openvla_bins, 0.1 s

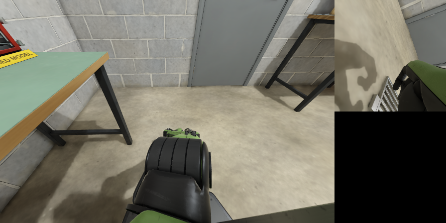R 128 230 976, 57 66 49, 24 -70 67, 29, tips 16 17 107, 16 77 108, 7 43 74, -10 40 66. Base. Head -76 43. Camera 870, 0 -73 -68

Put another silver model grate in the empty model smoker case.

128 131 130 129 125 131 76 128 128 128 128 128 128 128 128 128 128 128 128 128 128 128 128 128
